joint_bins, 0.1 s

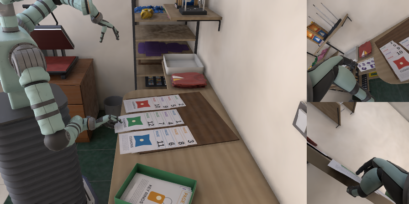R joints 2 33 -61 102 70 109 -96, 356 -236 -2, 76 -28 -59, 46 -42 79, 23, tips 13 15 104, 13 64 105, 6 36 62. L joints 115 49 -86 109 107 -92 114, 466 39 365, 0 0 -100, -100 0 0, 81, tips 13 10 103, 18 -89 104, 3 -90 105. Torso joints 344. Base. Camera -56 -1208 722, 47 73 -49, 84 -54 0

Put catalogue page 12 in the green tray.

129 129 129 130 130 127 127 58 128 132 128 128 125 128 128 128 128 128 128 128 128 128 128 128 255 128 128 128 128 128 128 128 128 128 128 128 128 128
